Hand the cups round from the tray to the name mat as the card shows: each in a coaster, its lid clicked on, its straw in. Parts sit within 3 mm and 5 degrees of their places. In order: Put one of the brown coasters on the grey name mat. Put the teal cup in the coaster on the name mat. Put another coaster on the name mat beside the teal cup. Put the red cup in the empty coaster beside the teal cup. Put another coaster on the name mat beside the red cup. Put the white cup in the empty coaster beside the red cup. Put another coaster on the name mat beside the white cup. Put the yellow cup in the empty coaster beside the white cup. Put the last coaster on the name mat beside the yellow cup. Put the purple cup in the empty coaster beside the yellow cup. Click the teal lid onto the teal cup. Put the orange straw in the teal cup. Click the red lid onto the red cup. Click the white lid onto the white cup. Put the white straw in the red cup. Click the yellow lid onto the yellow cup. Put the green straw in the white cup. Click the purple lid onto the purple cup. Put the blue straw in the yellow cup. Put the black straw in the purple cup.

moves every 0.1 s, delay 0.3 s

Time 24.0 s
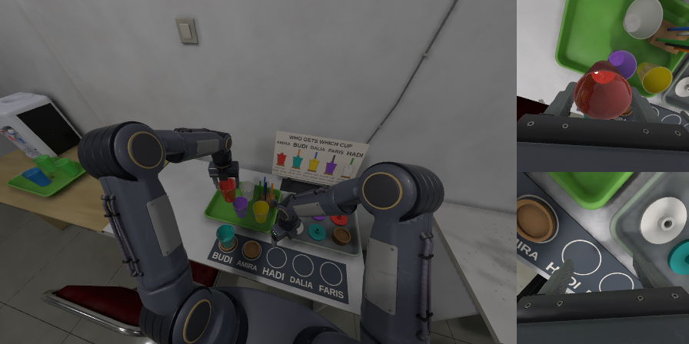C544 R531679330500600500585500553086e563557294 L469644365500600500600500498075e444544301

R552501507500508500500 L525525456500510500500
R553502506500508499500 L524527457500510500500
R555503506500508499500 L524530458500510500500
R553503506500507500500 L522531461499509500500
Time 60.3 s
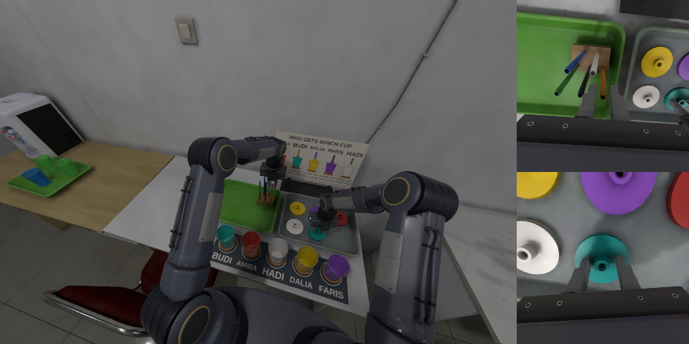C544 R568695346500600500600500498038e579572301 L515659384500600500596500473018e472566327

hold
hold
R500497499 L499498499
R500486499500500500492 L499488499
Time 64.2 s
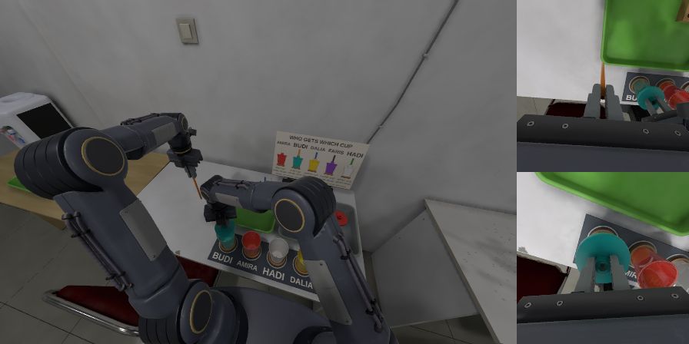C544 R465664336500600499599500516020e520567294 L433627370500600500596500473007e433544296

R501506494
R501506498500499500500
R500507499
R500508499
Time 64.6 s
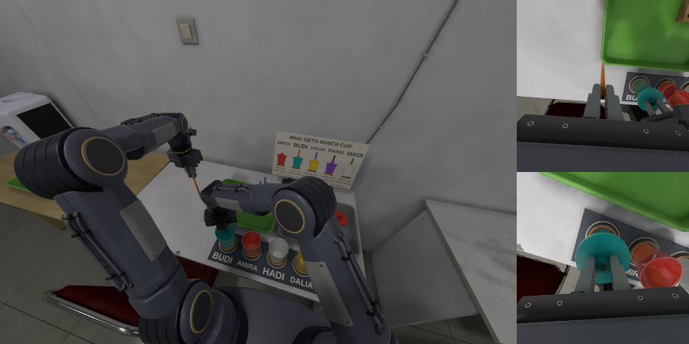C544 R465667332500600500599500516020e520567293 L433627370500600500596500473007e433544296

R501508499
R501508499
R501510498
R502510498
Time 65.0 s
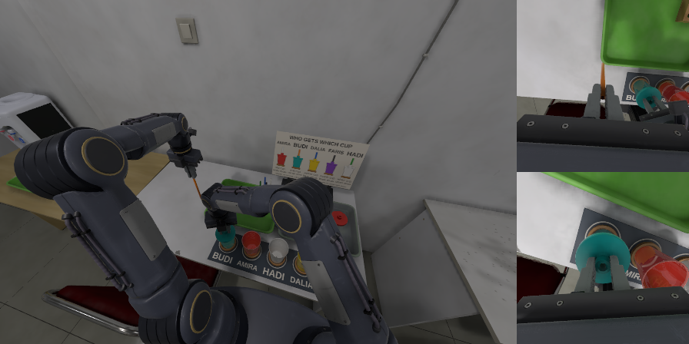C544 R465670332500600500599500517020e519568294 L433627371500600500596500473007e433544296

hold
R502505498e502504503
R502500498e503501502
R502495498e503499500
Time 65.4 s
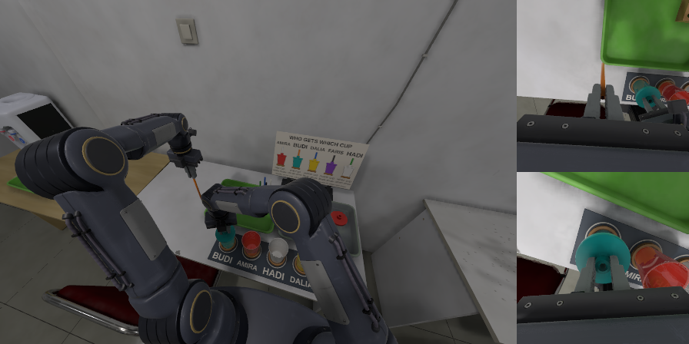C544 R465670333500600500599500517020e518569295 L432627371500600500596500473007e432544296

R501491498e502497499
R500489500
R500491502
R500495502
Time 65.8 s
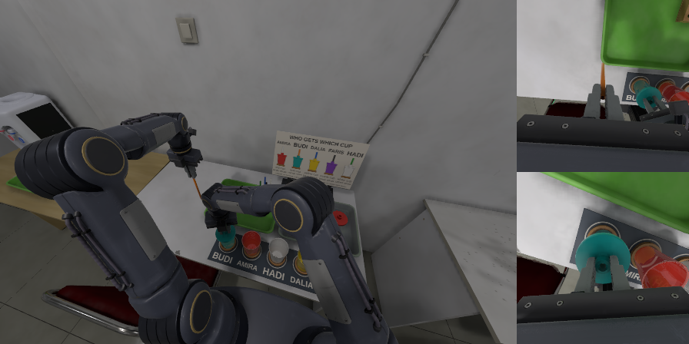C544 R465668332500600499599500516020e520568294 L433627370500600500596500473007e433544296

hold
hold
hold
R501502497
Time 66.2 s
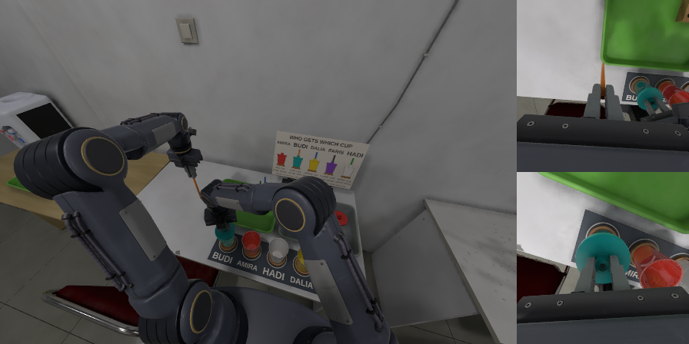C544 R465666333500600499599500517020e520568294 L433627370500600500596500473007e433544296

R501504496
R501506497
R501507498
R501506499
R500504499501500500516
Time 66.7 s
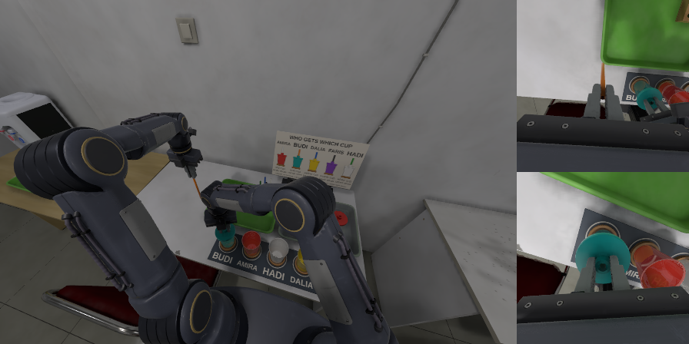C544 R465668333500600499599500517020e520568294 L433627370500600500596500473007e433544296

hold
R501500499500500500500
R501500499
hold
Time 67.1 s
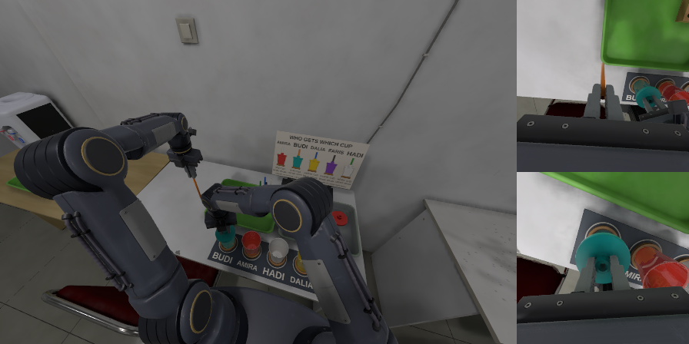C544 R465670333500600500599500517020e519569294 L433627371500600500596500473007e432544296

hold
R501498499
R501488499
R503477499 L502499498
R515472502500501500503 L507496492
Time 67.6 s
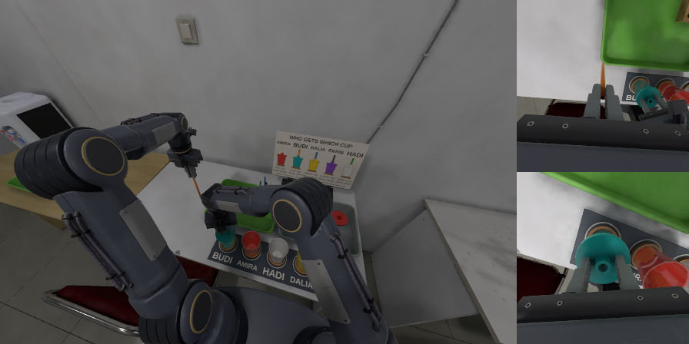C544 R465669332500600500599500517036e519569294 L433627370500600500596500473007e433544296

R530475506500502500500 L514493485
R545484510 L523492477
R552493510500502500500 L529494471
R556500512500502500500 L533495466
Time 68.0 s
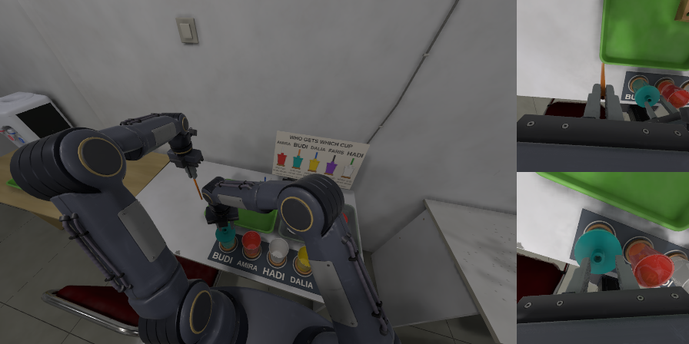C544 R471660334500600500599500515036e526562292 L435626368500600500596500473007e433543293

R555503512500502500500 L534496464
R556506512500502500500 L535497463
R555508511500502500500 L535497464
R556509512500502500500 L534497465
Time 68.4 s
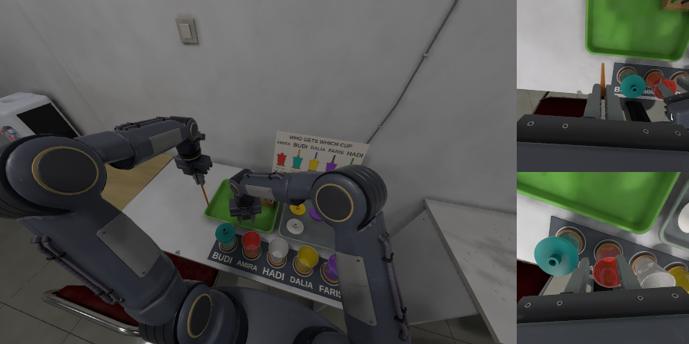C544 R496659340500600500599500512039e540558293 L450624353500600500596500473007e432539282

R554510512500502500500 L530498468
R555510512500502499500 L524498475
R554511511500502499500 L517498482
R553511511500502500500 L509499490
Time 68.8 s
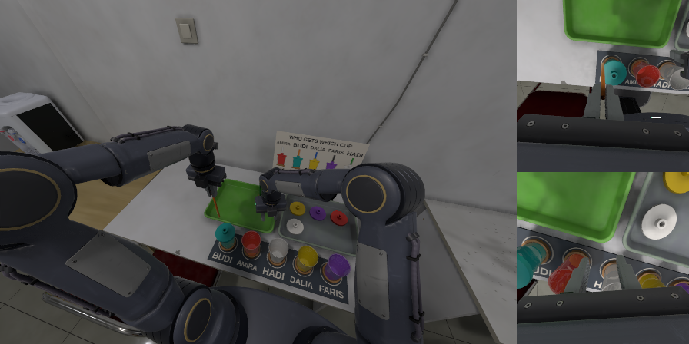C544 R516663345499600500600501510039e553557294 L461623341500600500596500473007e430538274

R554512512500502500500
R554512512501502500500
R554513511501502500500
R553513511500502500500
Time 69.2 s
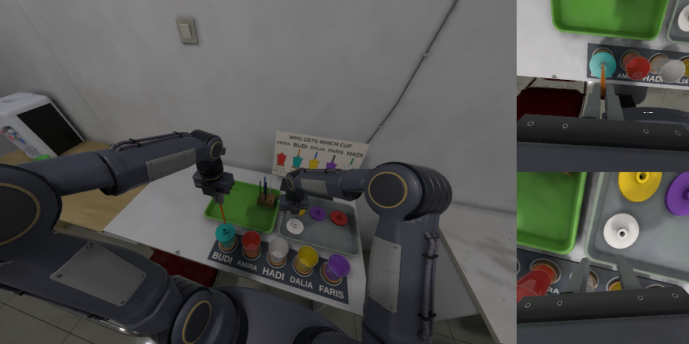C544 R538668350500600499600500507039e564559296 L466623337500600500596500473007e430538272

R554514512500502499500e529517505
R554514512500502499500e529518505
R554514511500502500500e526519505
R553515511500502500500
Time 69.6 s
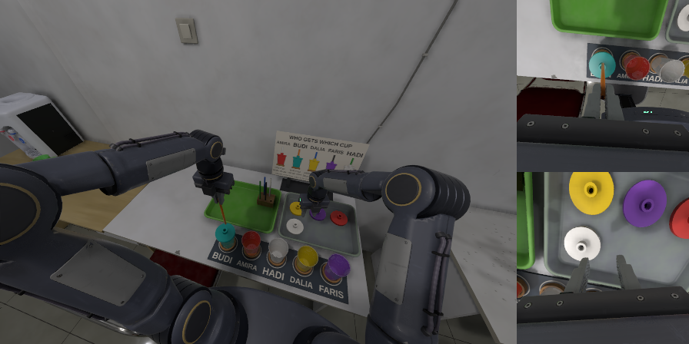C544 R564675356500600500600500504039e576565297 L466623337500600500596500473007e429538272

R553515511501502500500
R552515511501502500500
R548513510
R537511508500501499500
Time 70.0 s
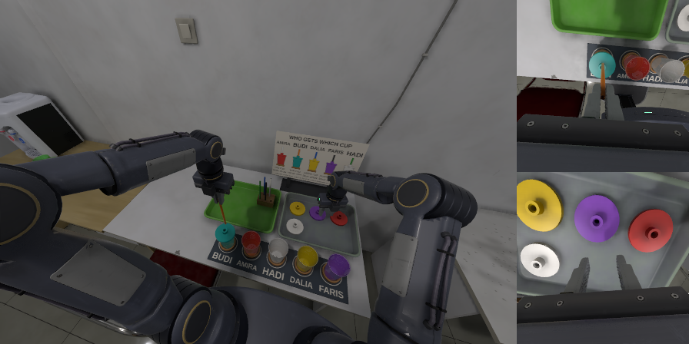C544 R583680361500600499600500501039e586573299 L466623337500600500596500473007e429538272

R526507506500501499500
R514503503
hold
hold
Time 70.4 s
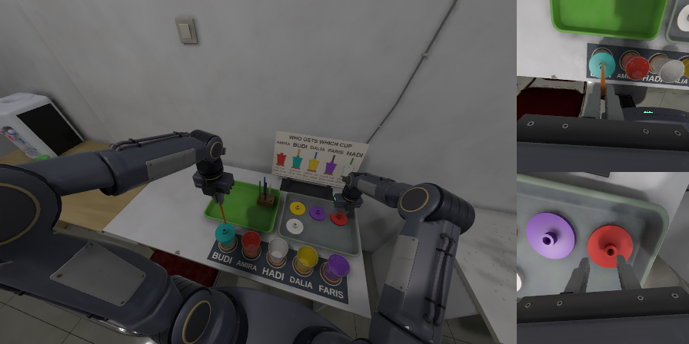C544 R599685364500600499600500499039e593582301 L466623336500600500596500473007e429538272

hold
hold
hold
R499499500
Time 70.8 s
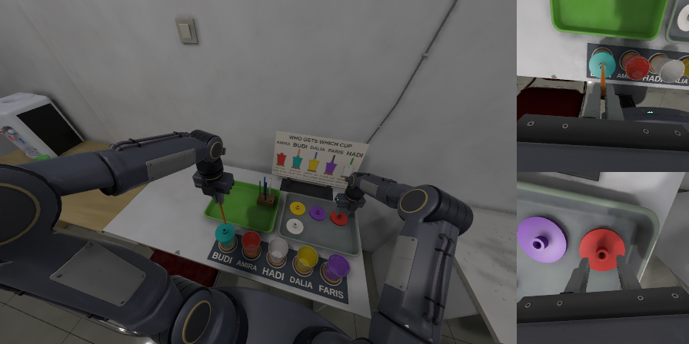C544 R601686365500600500600500499039e593582301 L466623336500600500596500473007e429538272

hold
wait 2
R499502499 L498504492
R499505499 L496508487
R499506499 L496510488
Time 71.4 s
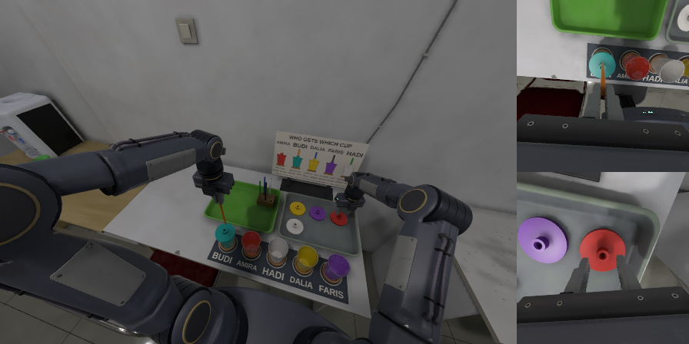C544 R601686365500600500600500499039e593582301 L466623337500600500596500473007e429538272

R500506499 L498510494
R500506499 L499512497
R500506499 L500515499
R500506499 L500521499
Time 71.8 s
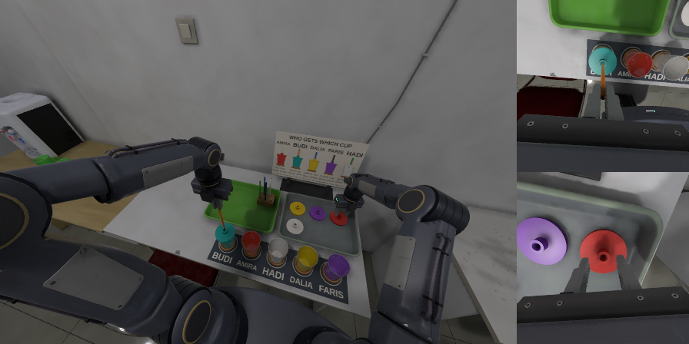C544 R600688365500600500600500499039e593584302 L464628333500600500596500473007e428538270

R500506499 L499527499
R500506499 L499535499
R499506499 L500541499
R500505499 L500542499
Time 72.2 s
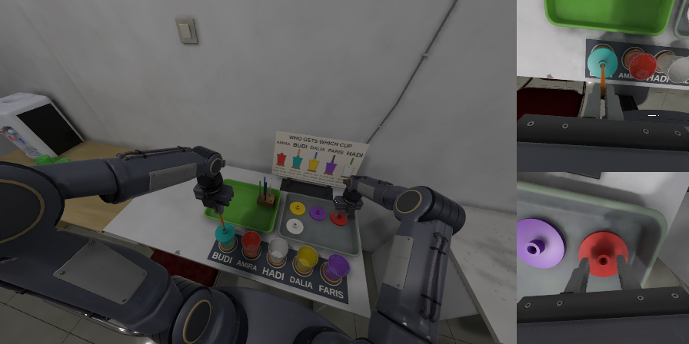C544 R600691365500600500600500499039e593585302 L464636333500600500596500473007e430538274

R500504500 L500537498
R500502500 L500527498
R500502499 L500516499
R500502499 L499508499
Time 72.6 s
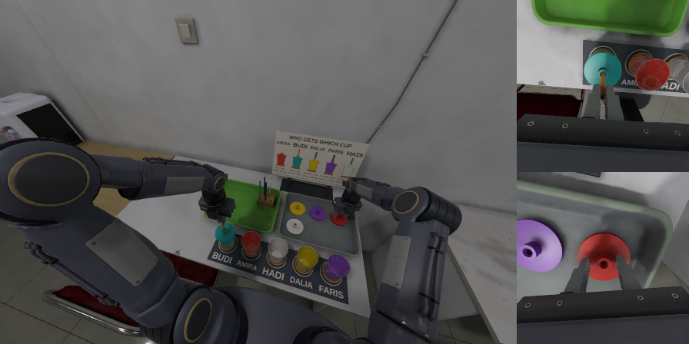C544 R600694365500600500600500499039e593587303 L465654332500600499596500473007e434540285

L499503499
R500500499
R500500499
R500500499500500500474 L500500499500500500512
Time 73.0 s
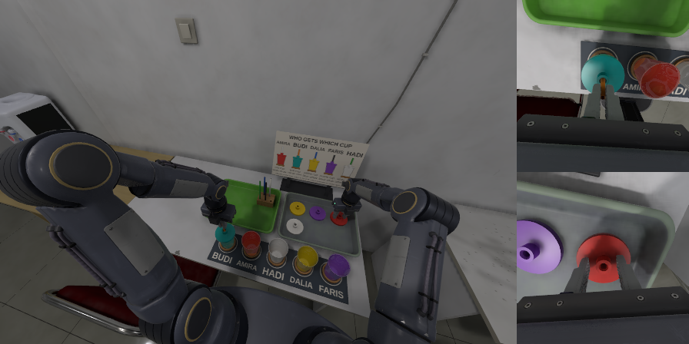C544 R600694365500600500600500499039e593587303 L464658332500600500596500473007e435540289

hold
hold
hold
hold
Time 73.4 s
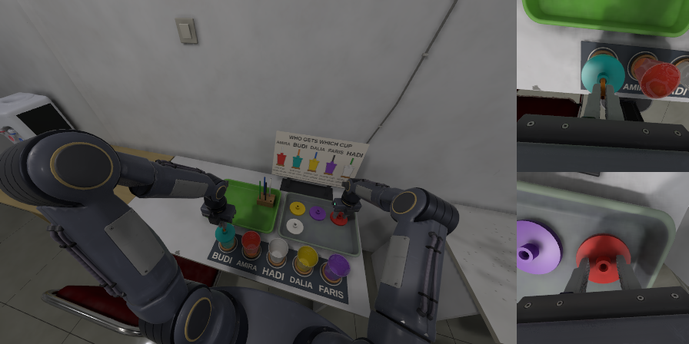C544 R600695365500600500600500499031e593588303 L464658333500600500596500473015e435540289

hold
R499497499500500500492 L500497499
R499487499 L500487499
R499475499 L500475500
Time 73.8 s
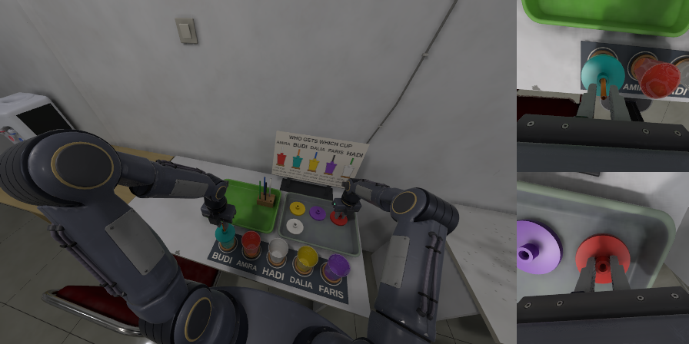C544 R600695365500600500600500499020e593588303 L464658332500600500596500473019e435540289

R493468497 L502468502
R484468493 L506468507
R469472489500499500500 L517476520500501500500
R457477485500498500500 L527486533500502500500
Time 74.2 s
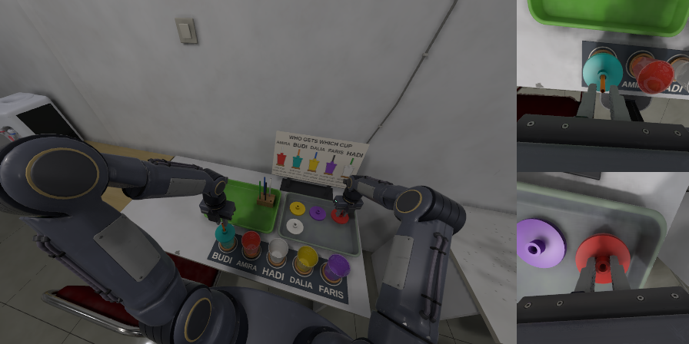C544 R598685364500600500600500499020e592582301 L465648333500600500596500473019e433539283

R449481483500497500500 L535495541
R448483482500497501500 L536500543500502500500
R445484481500497501500 L537502544
R446486481 L536503544501502500500
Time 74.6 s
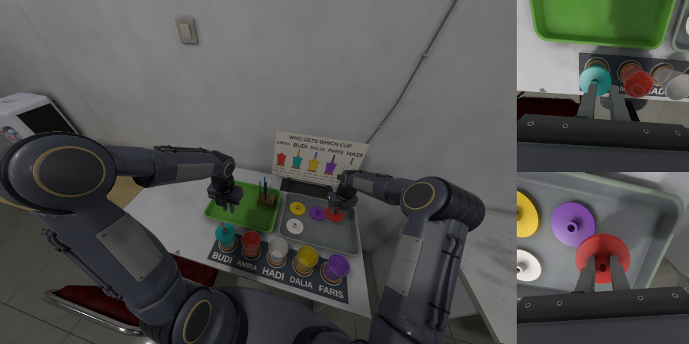C544 R580676358501600500600499502020e586570297 L477643348500600499596500471019e438540291

R446487481499498500500 L537505544501502500500
R446487481499497500500 L537506543501502500500
R445488480500497500500e478488495 L537507544500502500500
R446489480500498500500 L536507543
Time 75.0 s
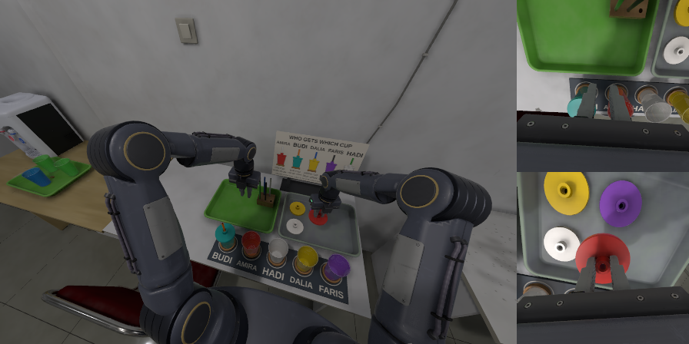C544 R561671352500600500600500505020e576561294 L490644364500600499595500469019e449547309

R446490481500498501500 L535507542501502499500
R445491481500497501500 L533507540
R444491481500497500500 L527506533501501500500
R445492480499497500500 L519504522501501500500
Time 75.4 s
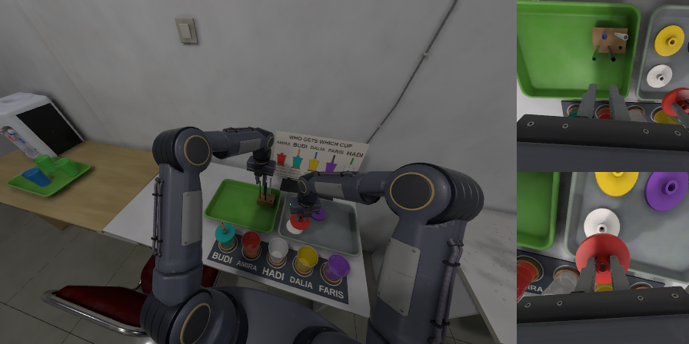C544 R538666344500600500600500509020e565556291 L505647382500600499594500466019e463560323

R445492480500498500500 L509502511
R446493481500498500500 L503500503
R445495481500497500500 L500499500
R449498482
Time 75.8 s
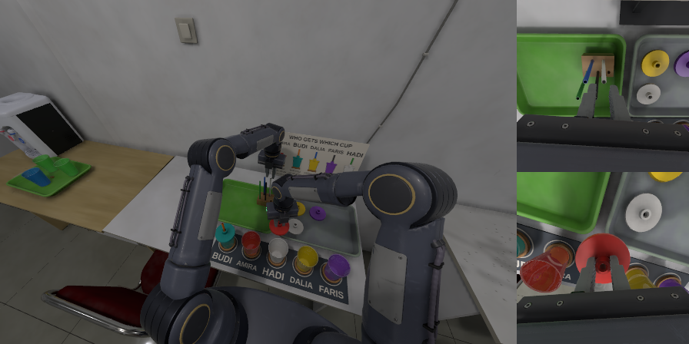C544 R515663336500600500599500512020e553553290 L514649393500600499594500465019e471570330

R460502486500498501500
R474505490
R487504494
hold
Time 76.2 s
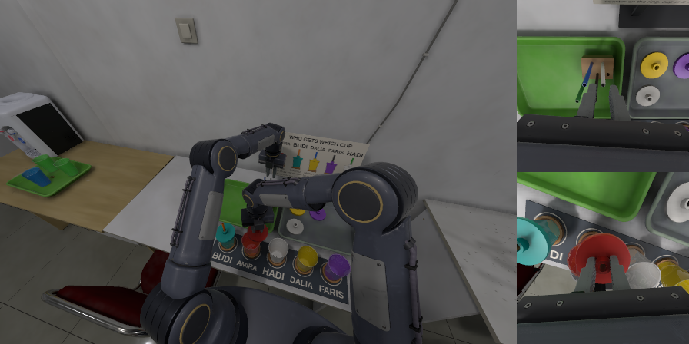C544 R493663328500600500599500516020e541554289 L514649393500600500594500465019e472570330

R500500499
hold
hold
hold
R501499499
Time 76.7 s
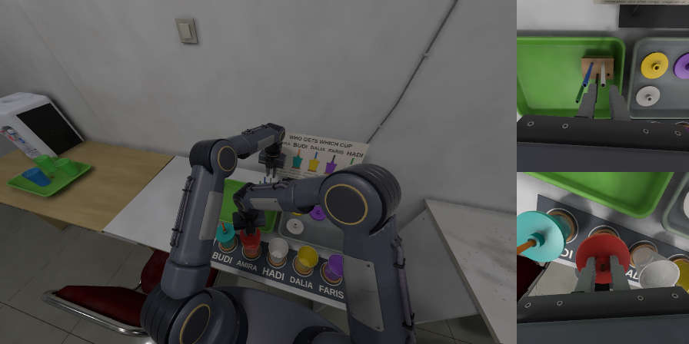C544 R491664328500600500599500516020e538555290 L514649393500600500594500465019e472570330

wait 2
R502503494
R503506490
R503507491
R501506495
R501507497
R501508498
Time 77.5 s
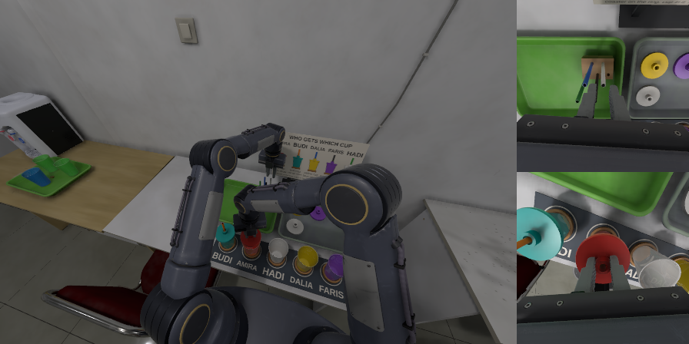C544 R492666325500600500599500516020e538555289 L514649393500600500594500465019e471570330

R501508499
R500508499
R500508499
R500510499
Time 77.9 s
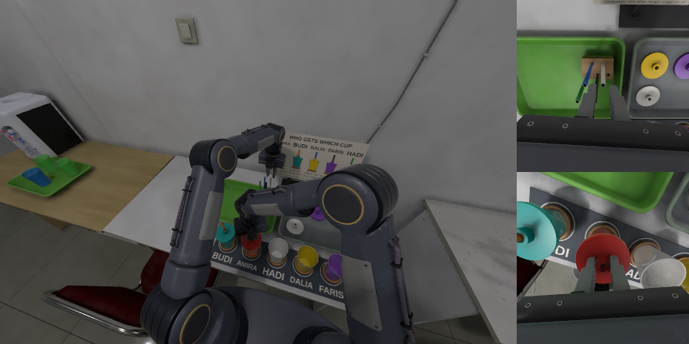C544 R492669325500600499599500516020e537556290 L514649393500600500594500465019e472570330

R501510499
R501509498
R501504498
R501499498
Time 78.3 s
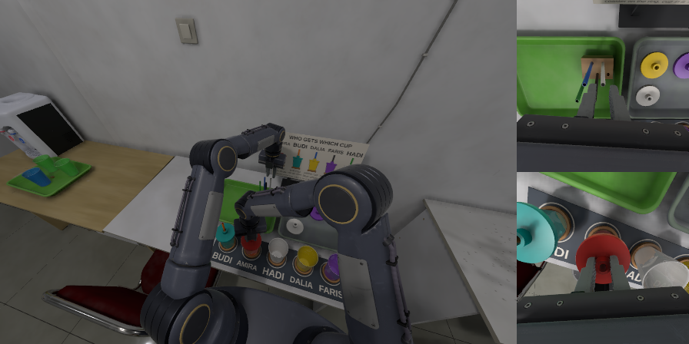C544 R491670325500600500599500516020e536557291 L514649393500600500594500465019e471570331

R501495498
R501491498
R500489501
R500491503
